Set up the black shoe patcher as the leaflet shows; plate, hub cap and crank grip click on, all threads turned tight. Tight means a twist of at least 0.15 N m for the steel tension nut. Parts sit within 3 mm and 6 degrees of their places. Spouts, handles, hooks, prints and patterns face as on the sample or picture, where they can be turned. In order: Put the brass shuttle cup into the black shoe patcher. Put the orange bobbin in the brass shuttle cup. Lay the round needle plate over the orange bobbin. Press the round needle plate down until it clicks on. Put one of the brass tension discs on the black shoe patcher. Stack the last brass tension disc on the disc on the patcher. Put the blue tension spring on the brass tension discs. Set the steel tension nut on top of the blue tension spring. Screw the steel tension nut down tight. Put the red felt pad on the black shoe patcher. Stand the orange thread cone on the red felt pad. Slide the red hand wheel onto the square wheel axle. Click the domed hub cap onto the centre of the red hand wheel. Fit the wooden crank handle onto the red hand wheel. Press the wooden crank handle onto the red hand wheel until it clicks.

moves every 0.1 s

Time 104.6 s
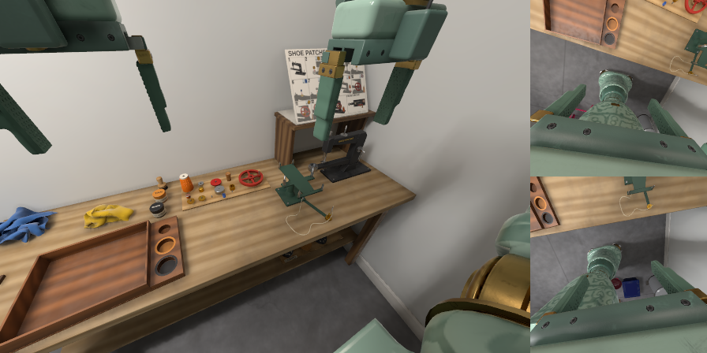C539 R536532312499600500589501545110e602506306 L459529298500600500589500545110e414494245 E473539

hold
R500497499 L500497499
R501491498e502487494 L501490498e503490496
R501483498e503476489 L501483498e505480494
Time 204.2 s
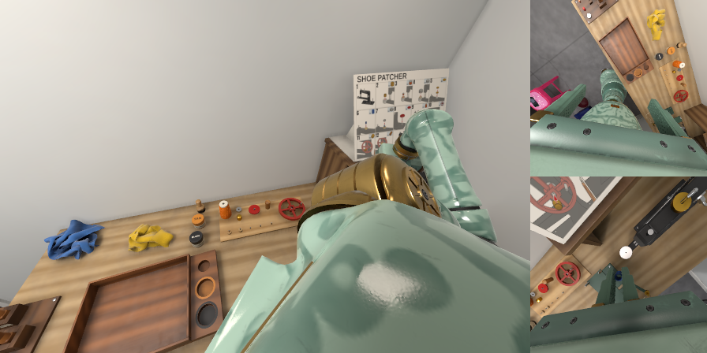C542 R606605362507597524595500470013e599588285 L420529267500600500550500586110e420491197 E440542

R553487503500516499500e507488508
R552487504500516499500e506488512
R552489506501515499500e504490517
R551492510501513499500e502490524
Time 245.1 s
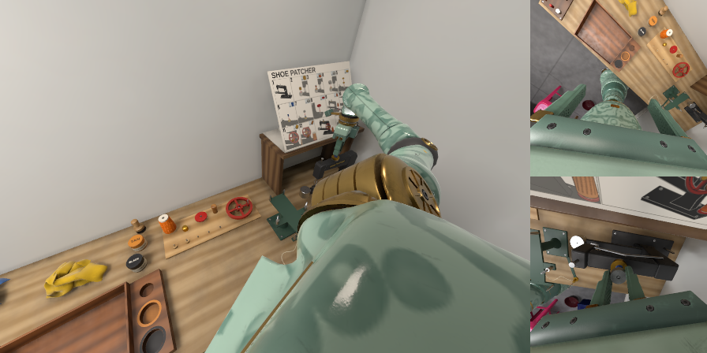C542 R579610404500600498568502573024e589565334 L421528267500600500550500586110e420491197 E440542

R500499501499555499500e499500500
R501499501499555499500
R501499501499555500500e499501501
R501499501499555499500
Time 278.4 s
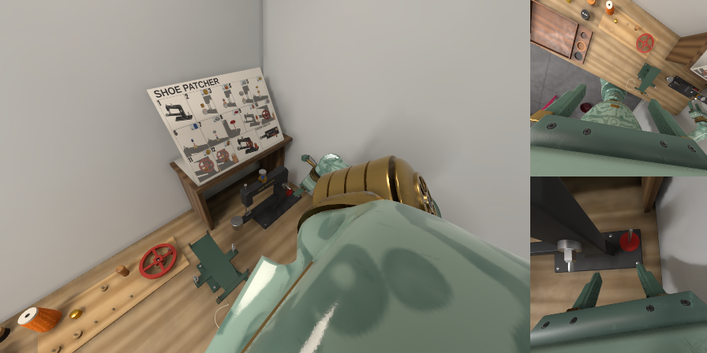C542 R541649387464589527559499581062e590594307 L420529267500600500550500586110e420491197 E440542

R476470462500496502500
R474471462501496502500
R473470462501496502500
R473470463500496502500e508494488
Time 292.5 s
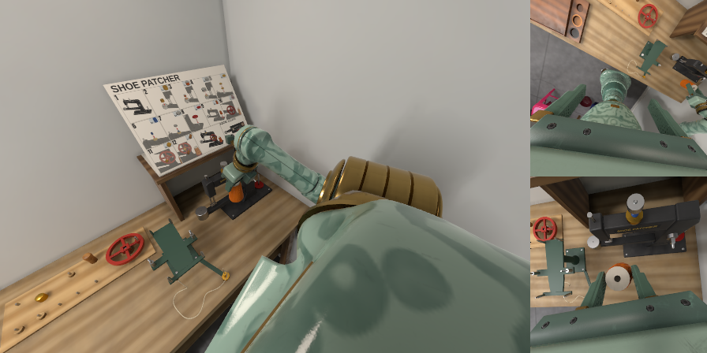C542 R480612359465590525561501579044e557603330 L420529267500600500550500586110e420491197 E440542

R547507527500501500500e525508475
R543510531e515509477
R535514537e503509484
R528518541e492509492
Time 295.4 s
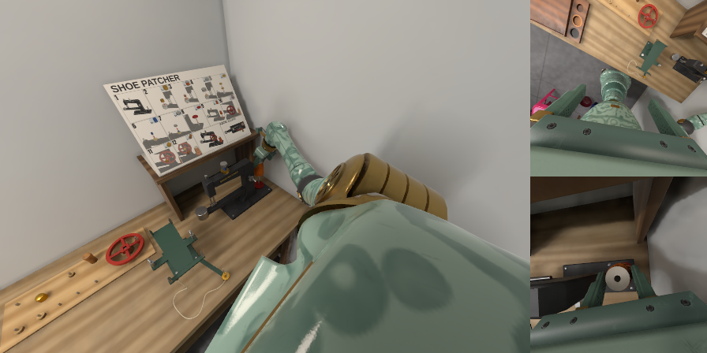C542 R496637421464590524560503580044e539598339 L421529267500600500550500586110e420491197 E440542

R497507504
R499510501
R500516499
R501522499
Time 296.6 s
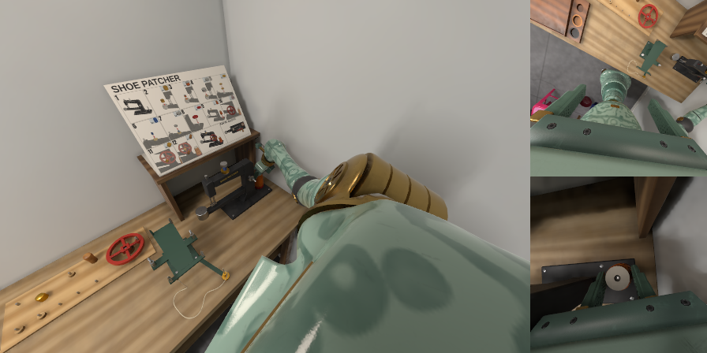C542 R495657422464590524560502580044e535599339 L420529267500600500550500586110e420491197 E440542

hold
hold
R500500500
hold
hold
hold
R500499500
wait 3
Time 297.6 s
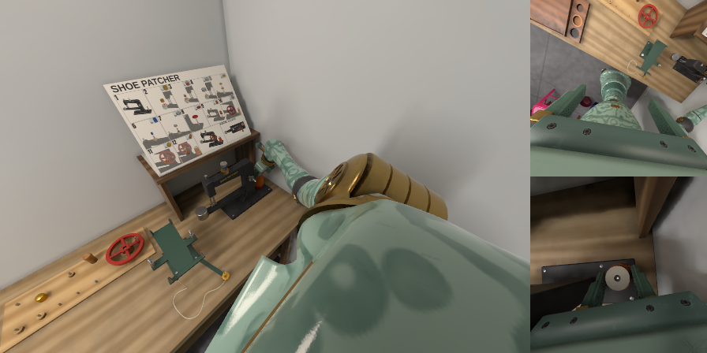C542 R495657421464590524560503580044e536599339 L421529267500600500550500586110e420491197 E440542

R500500500500500500512
hold
hold
hold
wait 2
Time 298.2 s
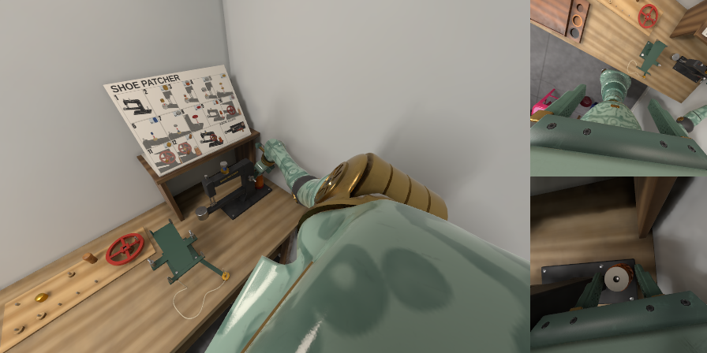C542 R495657421464590524560503580056e535599339 L421529267500600500550500586110e420491197 E440542

R507493493
R515486485
R524484476
R529483469
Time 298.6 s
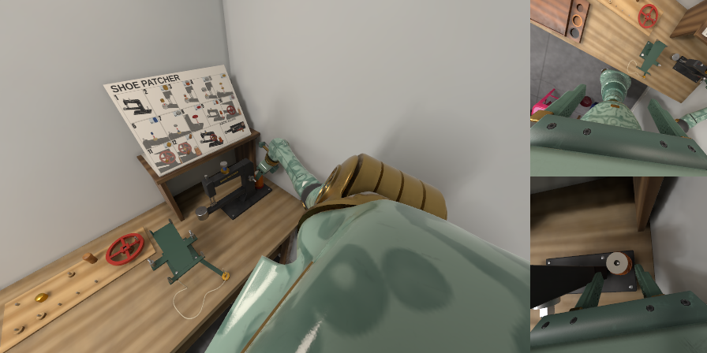C542 R501652415464590524560502580056e544604333 L420529267500600500550500586110e420491197 E440542

R525481462499499499500
R517479457499498499500
R505478455499497498500e522510474
R494479453498497498500
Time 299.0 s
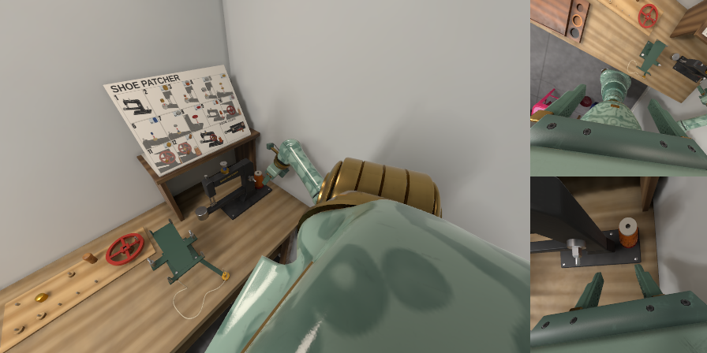C542 R508643398465591524559501581056e557609321 L420529267500600500550500586110e420491197 E440542

R489479453498496498500
R489479453498496497500
R489478453498496497500e514498491
R489478454498496498500e513497494
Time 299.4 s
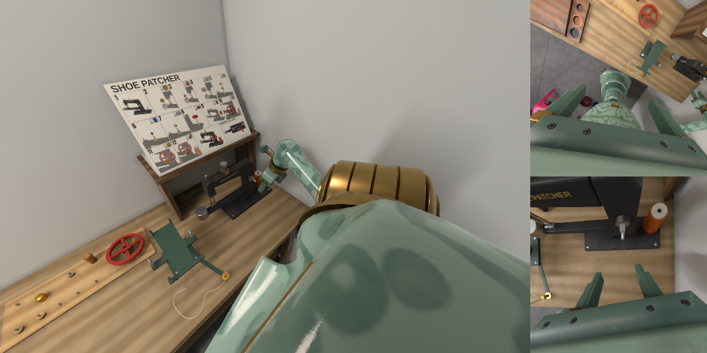C542 R503634377468592521555500584056e564610314 L420529267500600500550500586110e420491197 E440542

R489480456498496498500e514494499
R490482459498496498500e514491503
R492486468e511491505
R495490479498498499500e507493506
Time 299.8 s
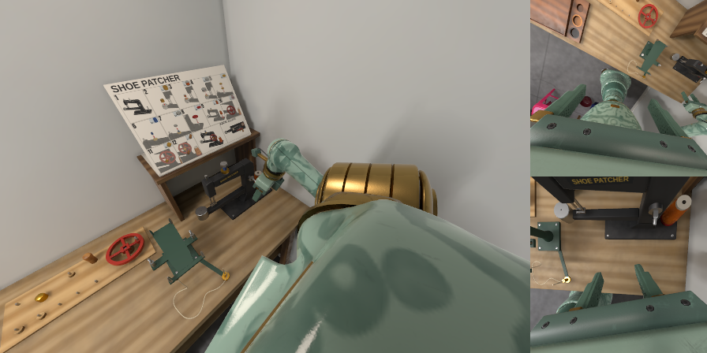C542 R499626360469593518551500586056e570607314 L421529267500600500550500586110e420491197 E440542

R498495490e503495505
R499499496
R500500499500500500500
hold
hold
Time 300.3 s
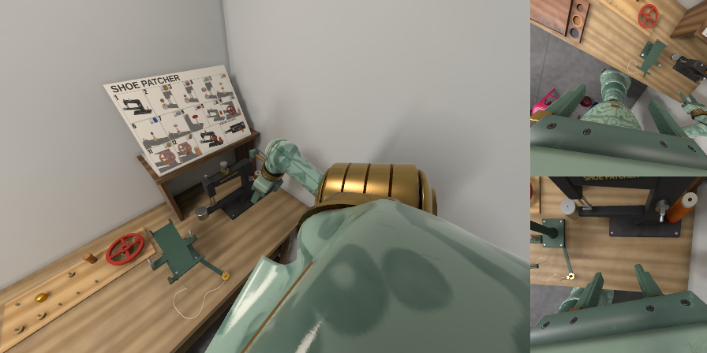C542 R499625357470594517550500587056e571606315 L421529267500600500550500586110e420491197 E440542

hold
B503502503
B508506508
B513510514
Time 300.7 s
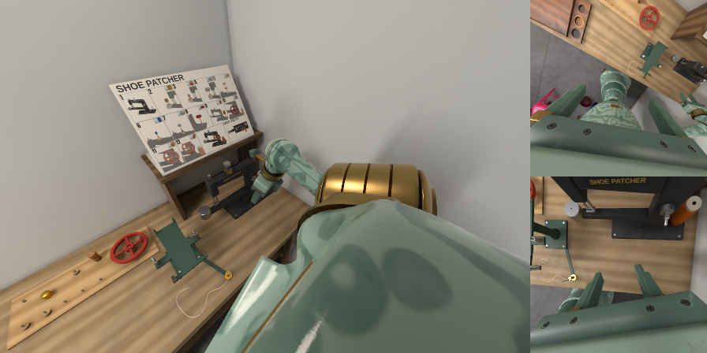C543 R498625357470594517550501587056e571606315 L420528267500600500550501586110e420491197 E440542

B518514518
B522517523
B525519526
B527521529
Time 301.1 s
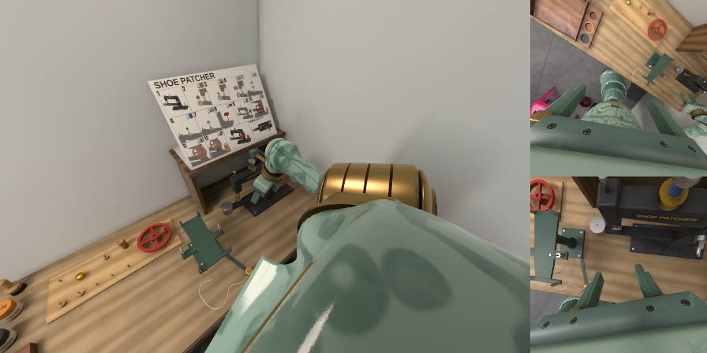C542 R498625357470594517550500587056e574606315 L420529267500600500550500586110e422491198 E440542

B528523530
B529523530
B528522530
B526521528
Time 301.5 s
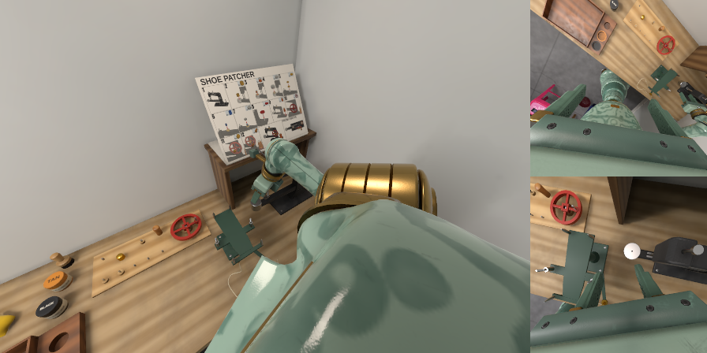C542 R499625357470594517550500587056e574606315 L421529267500600500550500586110e422491198 E440542

B523519525
B520515521
B516512516
B511508511
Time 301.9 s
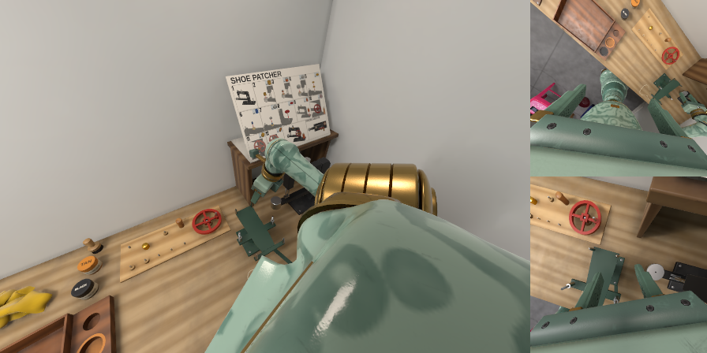C542 R499625358470594517550500587056e573606315 L421529267500600500550500586110e421491197 E440542

B505504506
hold
hold
hold
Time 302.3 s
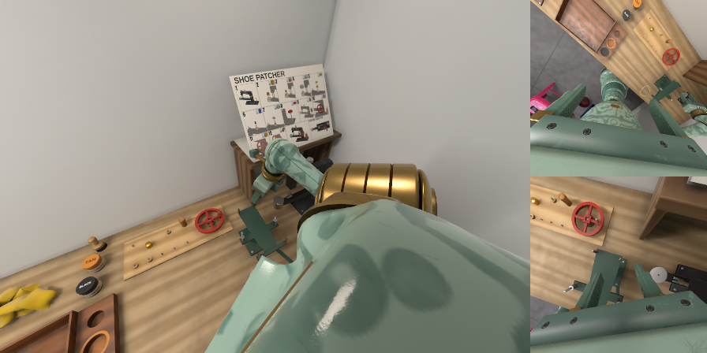C542 R498625358470594517550500587056e571606316 L420529267500600500550500586110e420491197 E440542

hold
hold
hold
hold
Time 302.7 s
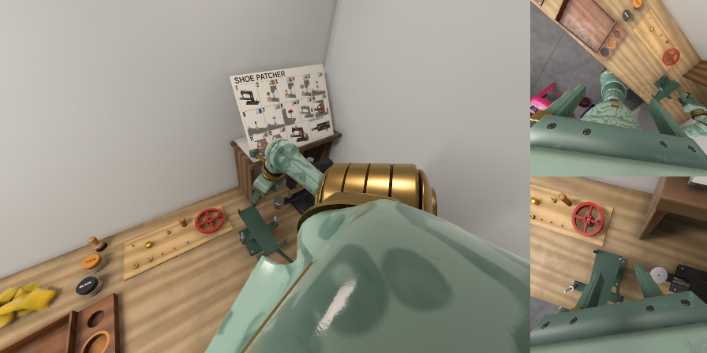C542 R499625358470594517550500587056e571606315 L420529267500600500550500586110e420491197 E440542

hold
hold
R489502501498503499482
R476504502497506497500
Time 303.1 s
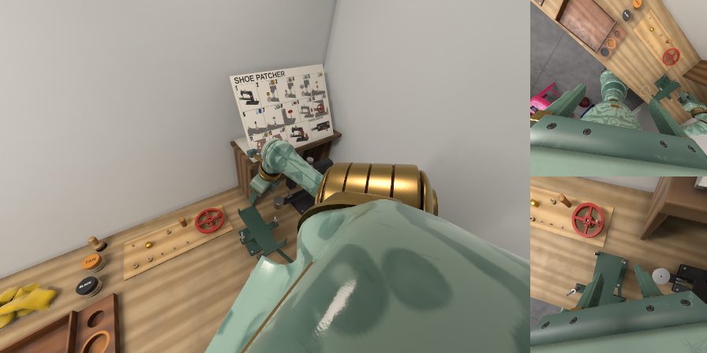C542 R495625358472595516553501585040e570605318 L420529267500600500550500586110e420491197 E440542

R464505503495509495500e471492535
R456506504493512494500e460491538
R453507504493513494500e452491535
R452507504494513494500e446494526
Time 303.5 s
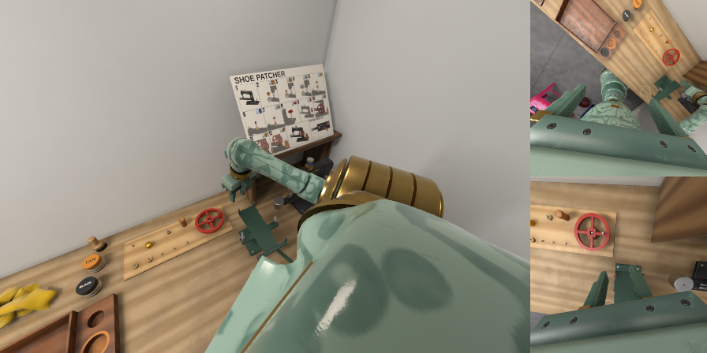C542 R476629360484598512568502574038e553601333 L421529267500600500550500586110e420491197 E440542

R451506504494513494500e441496517
R450506503493513494500e439496510
R451509502493513494500e439497502
R453514503494512495500
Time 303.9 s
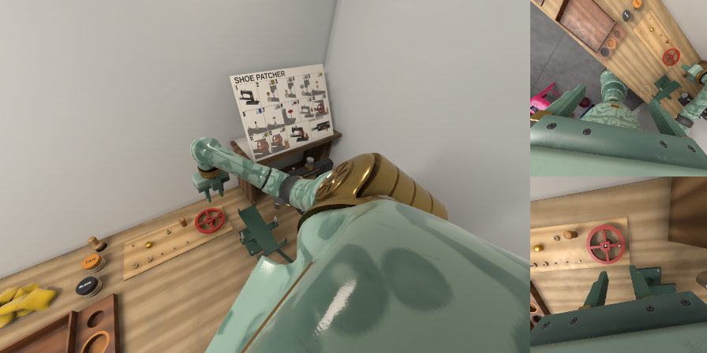C542 R455633362496600504581501558038e527599338 L421529267500600500550500586110e420491197 E440542

R461525502495510496500
R471536501497508497500
R483542500499504499500
R493543499
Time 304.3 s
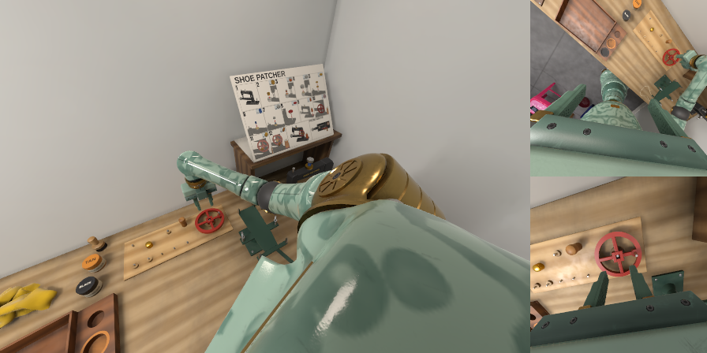C542 R445649363501600500587499550038e510600333 L421529267500600500550500586110e420491197 E440542

R498534498500500501500
R500522499
R500511499
R500504499
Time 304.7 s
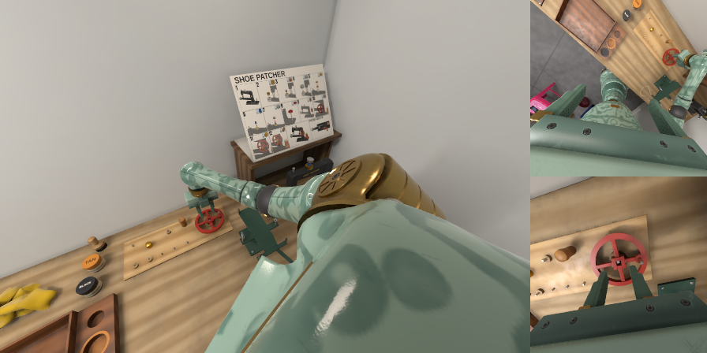C542 R445658363500600500587500550038e509601331 L421529267500600500550500586110e420491197 E440542

hold
hold
hold
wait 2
R501507500
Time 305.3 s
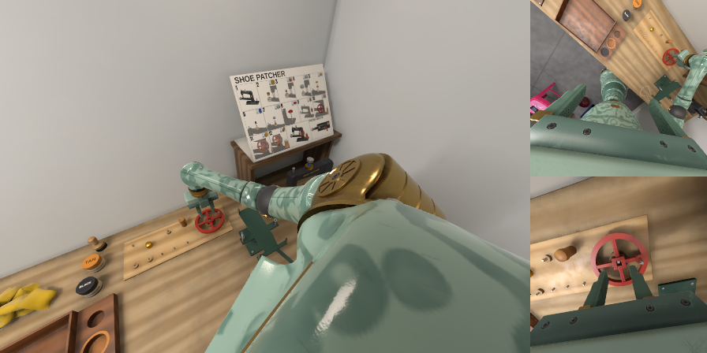C542 R445658363500600500587500550038e509602331 L421529267500600500550500586110e420491197 E440542

R501515500
R501519500500499500500
R500519500
R500517500
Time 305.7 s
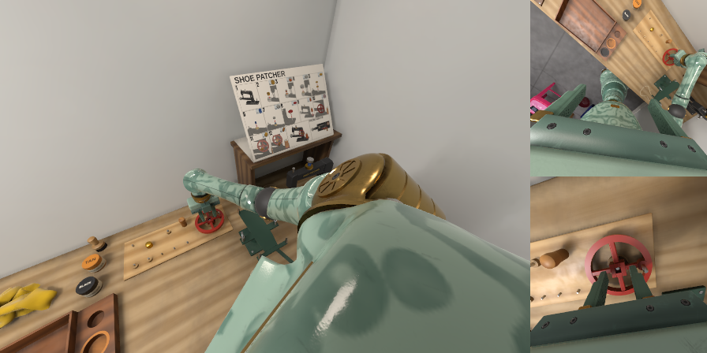C542 R445667363500600499586500551038e508602330 L421529267500600500550500586110e420491197 E440542

R500513500
R500507500501500501500
hold
hold
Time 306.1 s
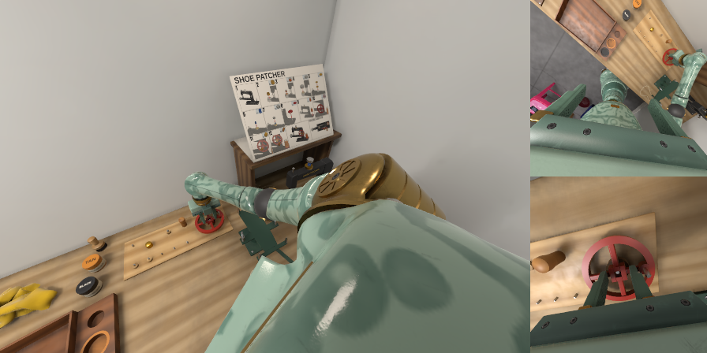C542 R445669363500600500586500551038e508602329 L421529267500600500550500586110e420491197 E440542

hold
R501500499500500500478
hold
hold
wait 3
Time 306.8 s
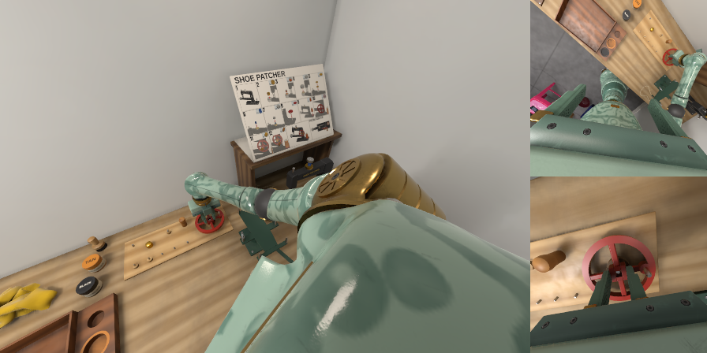C542 R445669363500600500586500551028e508603329 L421529267500600500550500586110e420491197 E440542

R500488500
R500474500
R500458500
R501448500
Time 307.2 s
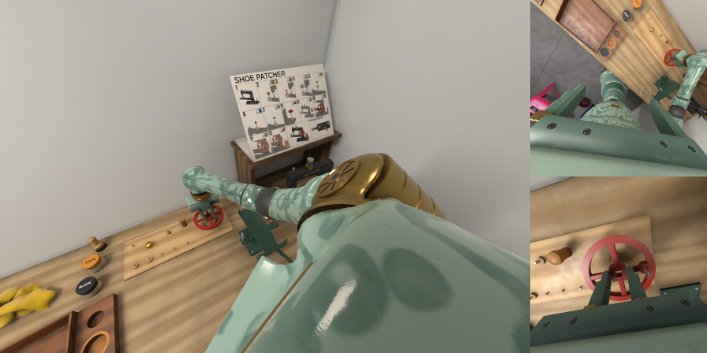C543 R445660363500600500586500551028e510602330 L421529267500600500550500586110e420491196 E440542

R501443501
R502444500500499500500
R512449499501496501500
R524455498503493504500
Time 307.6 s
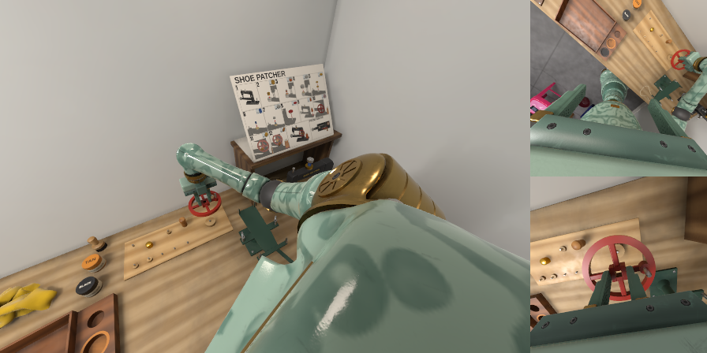C543 R448637362499600501585500553028e513599335 L421529267500600500550500586110e421491197 E440542

R538467497505491505500e551491521
R547478495506488506500e563492517
R550483493506486506500
R550484492506486506500
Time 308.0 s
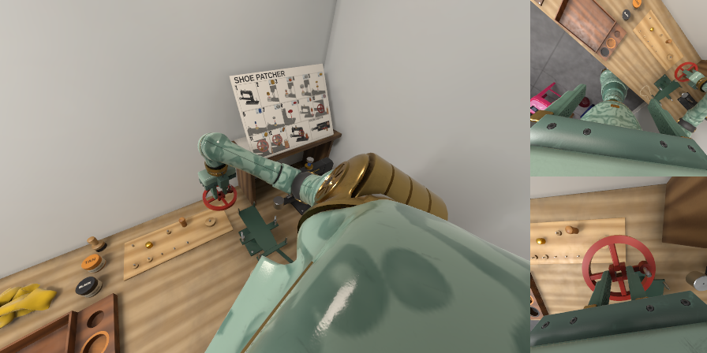C543 R466626360489599509574503567028e538597341 L421529267500600500550500586110e420491196 E440542

R550484493507487506500e562498488
R550485493507487507500
R548486493507487506500
R544487494507488505500e542509466
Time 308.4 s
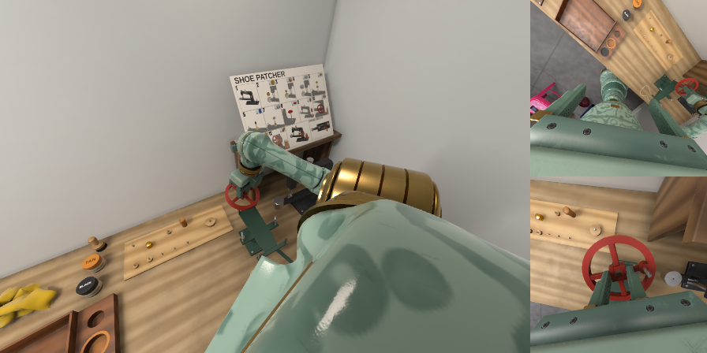C542 R487621357476596514559502581028e564597332 L420529267500600500550500586110e420492197 E440542

R534489496506491504500e528511468
R524492498504495502500
R512495499502497501500
hold
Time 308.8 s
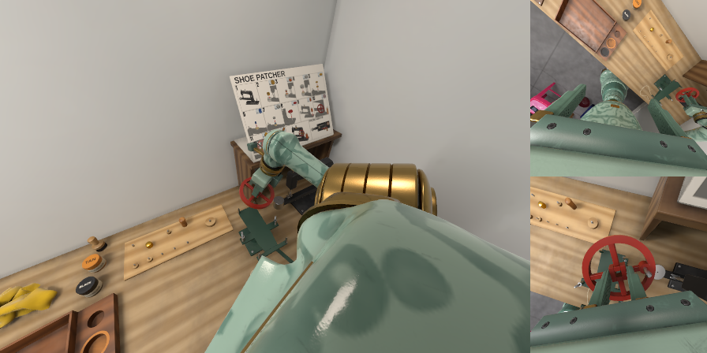C542 R498618356471594517550500586028e573601322 L420529267500600500550500586110e420491197 E440542

hold
hold
B500500499
B498503490
B495508473
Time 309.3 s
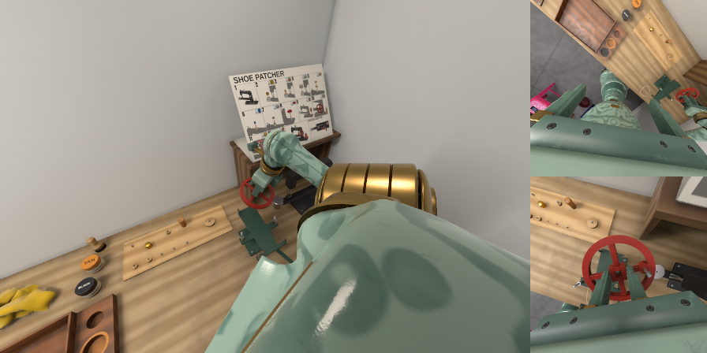C543 R498618356471594517550500587028e573600321 L421529267500600500550500586110e420491196 E440542

B492513456
B489516446
B489517442
B490516446
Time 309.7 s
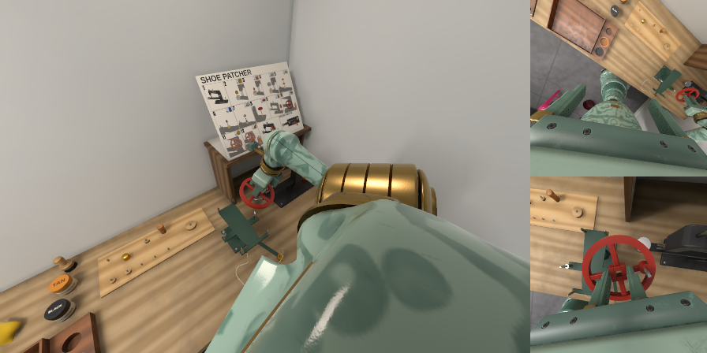C542 R498617356470594517550500587028e573601322 L420528267500600500550500586110e420491197 E440542

B492513458
B495508474
hold
hold
